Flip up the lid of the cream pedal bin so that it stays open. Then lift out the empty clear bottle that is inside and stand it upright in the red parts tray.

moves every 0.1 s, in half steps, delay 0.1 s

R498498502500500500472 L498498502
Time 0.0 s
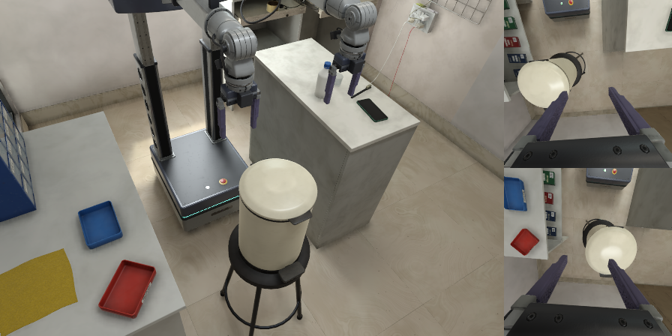C546 R499656431500600500587500548080e486593453 L573656472500600500588500548080e561593495

R488498498500510496500 L496498494498492502500
R472496492500524492500 L490496484496480506500
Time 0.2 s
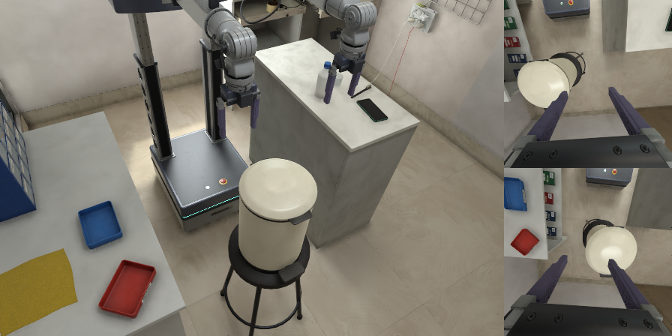C546 R498656431500600500588500548080e486593453 L573656472500600500587500549080e561593495

R448496483500542486500 L482496470492464514500
R426494477500560480500 L477494458490448520500
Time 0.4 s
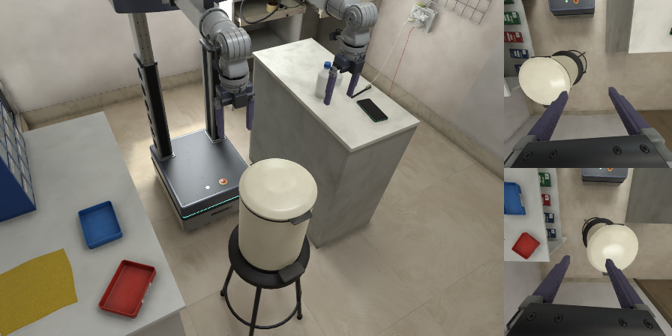C546 R495656430503600500592497540065e483593453 L572656470497600498583503555080e561593494

R412492473500574476500 L473490448488436524500
R406490473502580474500 L471488444490432528500
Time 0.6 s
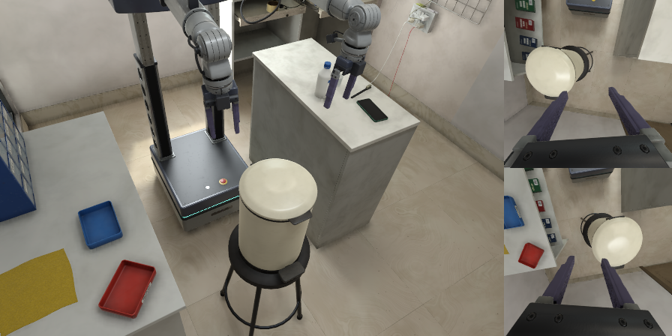C546 R488655428510599499598490519052e474593452 L570655466491599494571511570080e562593493

R404486473502582472500 L469484442492430532500
R404484475504582470500 L471482440496430534500
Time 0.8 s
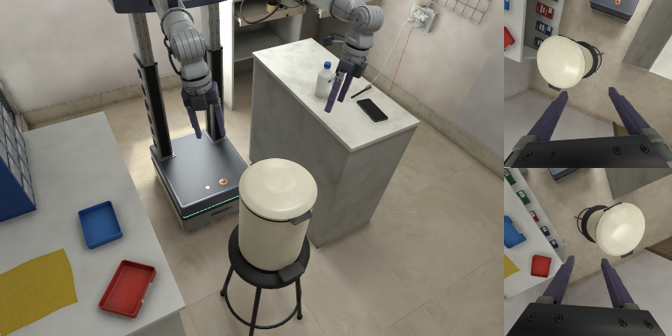C546 R479654425518598496598482492052e462593451 L567654460484598487552519583080e564593491

R404482479506582470500 L473478442498432536500
R402480481508582470500 L475476442499432538500
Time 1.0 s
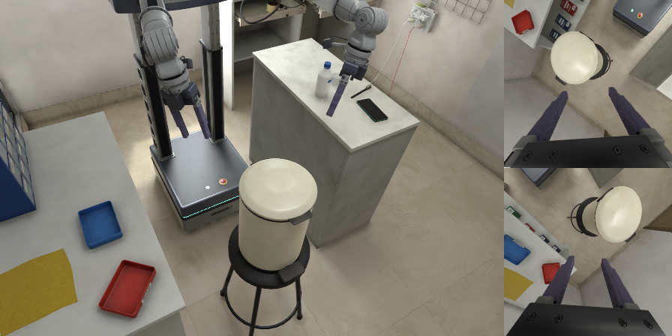C546 R470653422526596491590472466052e450593452 L564653454476595482528525593080e566593488

R402478483508580468500 L475472444501434538500
R402474485508578466500 L477470446505436540500
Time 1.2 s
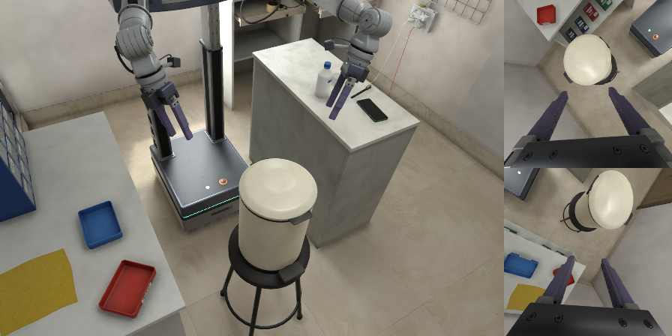C546 R460651420533593486574465442052e438593453 L561651448469592476504527596080e568593486

R402472487510578466500 L479468446507436542500
R400472489512578464500 L481464446509438544500
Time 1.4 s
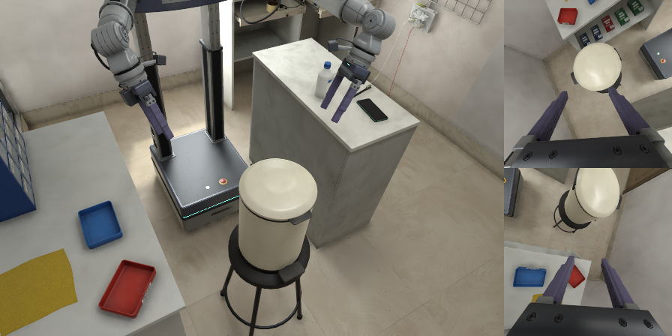C546 R451649419539590479552460424052e426593456 L559648443463588470480524595080e569593484

R398470493513578462500 L481462446511440546500
R398468495513576462500 L483460448513442548500
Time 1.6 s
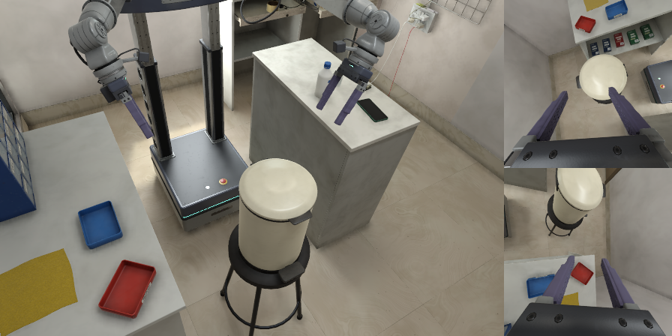C546 R441647417543586472525459412052e416593459 L557645437457583465458516589080e571593482

R398466499513576460500 L485458450515442550500
R396464501513574458500 L489454452515444552500
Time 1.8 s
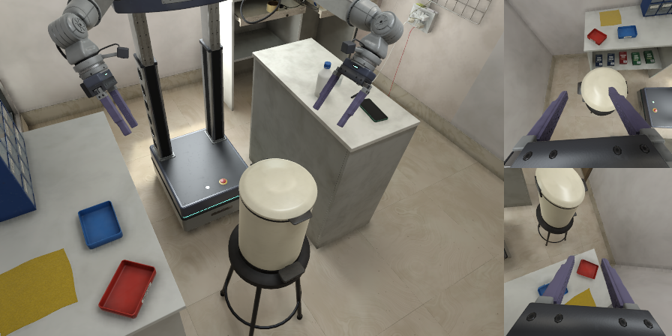C546 R431644417546581464497461408052e406593463 L556641432451578460440503580080e573593480

R392462505513574456500 L489452452517446554500
R392460507511572454500 L491452452519450554500
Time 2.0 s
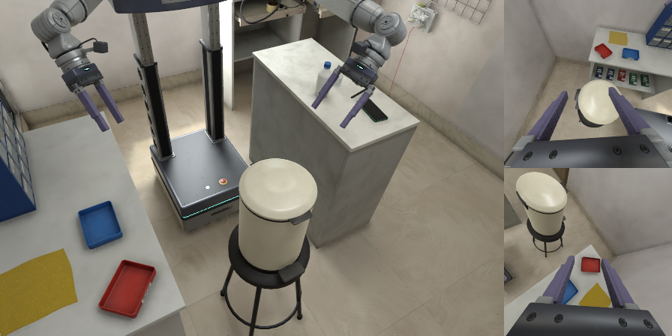C546 R421641417548576456469468411052e396593468 L554637427446571455427487567080e575593478

R394460509511570454500 L493450452521452556500
R400462513511564454500 L497448454523454558500
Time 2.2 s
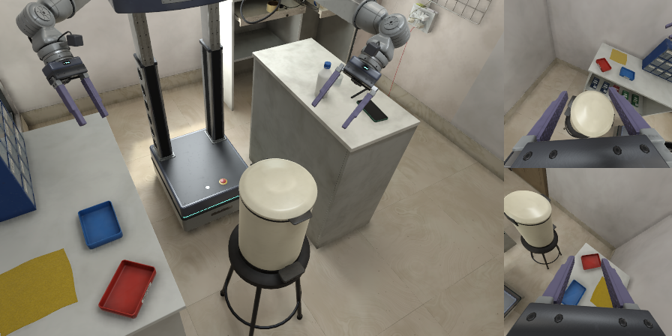C546 R410637417547570447444478420052e388593474 L553633422442564450421469553080e577593476

R418468513509552462500 L499448458523458558500
R436474513504540470500 L501450460523462556500
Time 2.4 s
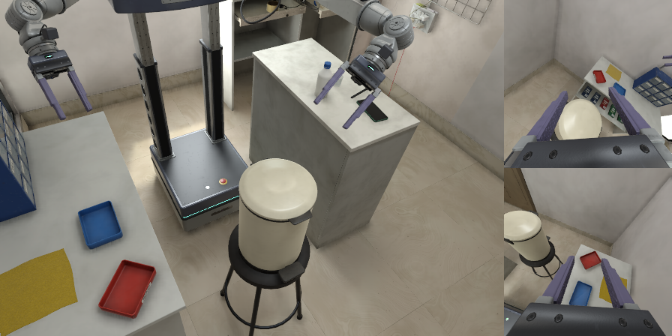C546 R401634418546565440426490433052e380593479 L553628418438557446422450537080e579593474

R462484507502524482500 L500458468519470546500
L500468478516480534500
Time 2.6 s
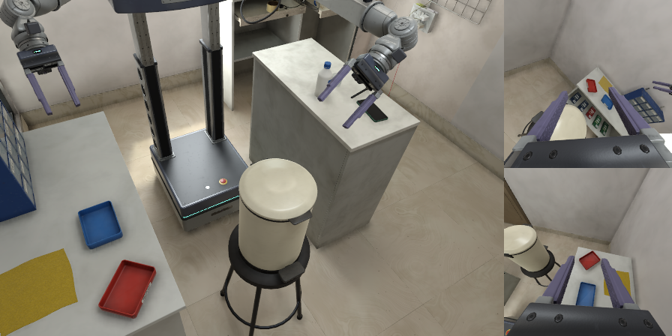C546 R395632419544562435418498443052e376593483 L553624414435549442429434523080e581593472

L500478488508488522500
R502498502500500500500
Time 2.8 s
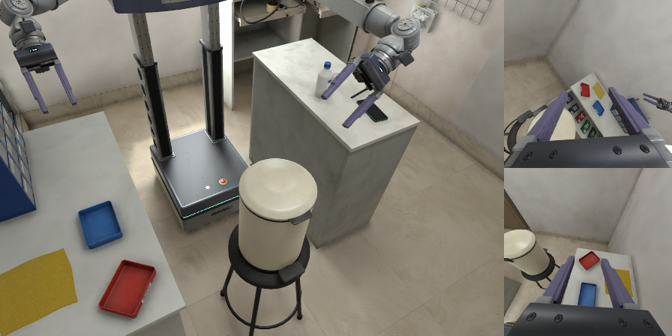C546 R394631419544562434417500444052e374593484 L553621412434545440435426516080e582593471

L500494502500498502500
hold
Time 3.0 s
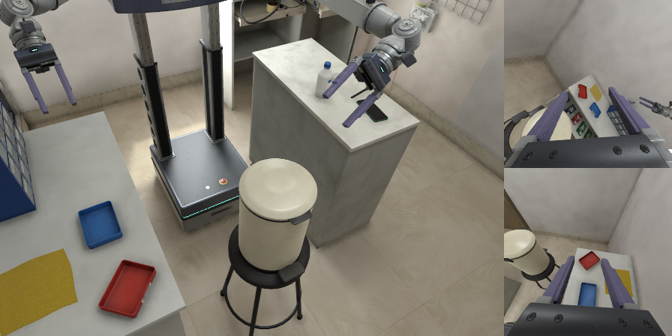C546 R394632419544562435417500445052e374593484 L553621411434544440436424515080e582593471

hold
hold
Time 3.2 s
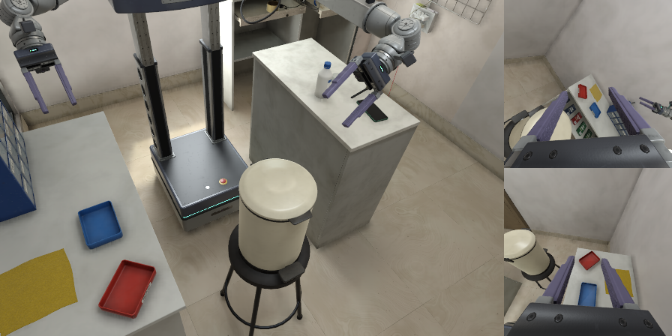C546 R394632419544562435417500444052e374593484 L553621411434544440436424515080e582593471

hold
R502496504
L502496504
hold
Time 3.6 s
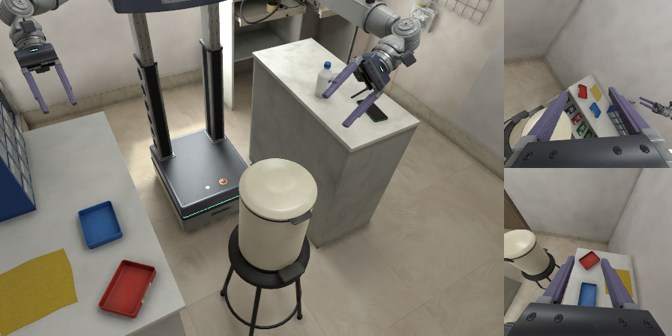C546 R394631420544562435417500444052e374593485 L553621411434544440436424515080e582593471

hold
L500498502
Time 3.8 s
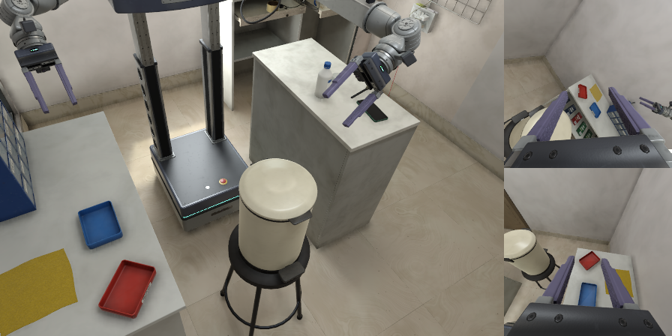C546 R394631420544561434417500444052e374593485 L553621411434544440436424515080e582593471

hold
R500498502
R500502502 L500500502
R500508502e502510502 L500508502e500510500
R500516502e502520502 L500516502e500520500
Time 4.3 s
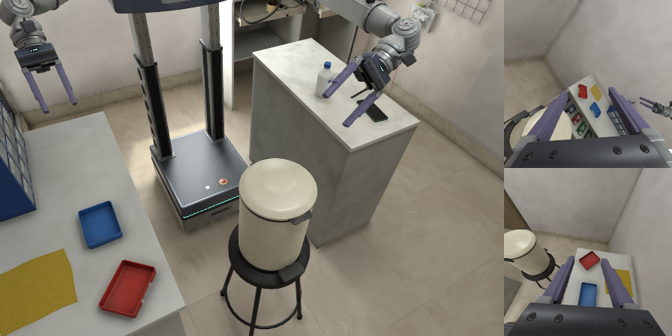C546 R394632420544562435417500444052e374593485 L553621411434544440436424515080e582593471

R500524502e502528502 L500524502e500528500
R500532502e502534502 L500532502e500534500
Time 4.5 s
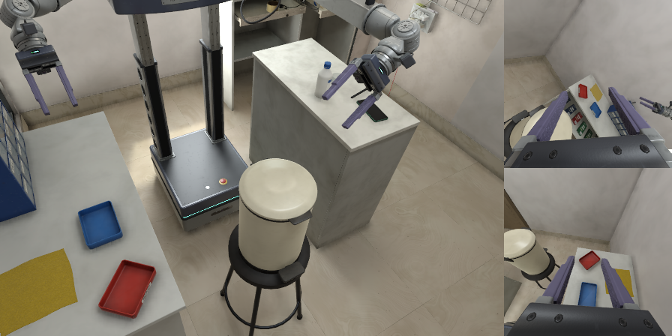C546 R394633420544562435417500444052e374594485 L553622411434544440436424515080e582594471

R500540502e502542502 L500540502e500542500
R500546502e502546500 L500546502e500546500
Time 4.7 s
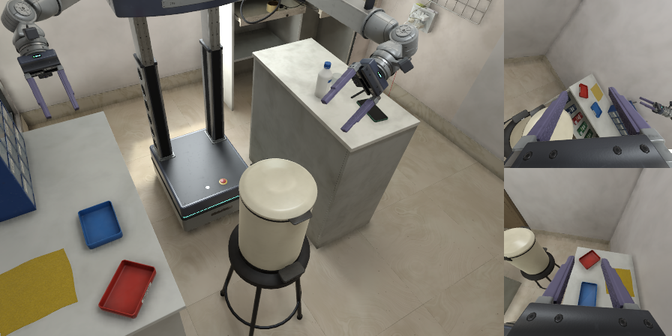C546 R394636420544562435417500444052e374598485 L553625411434544440436424515080e582598471

R500552502e502550500 L500552502e500550498
R500560502e504550498 L500560502e498550498
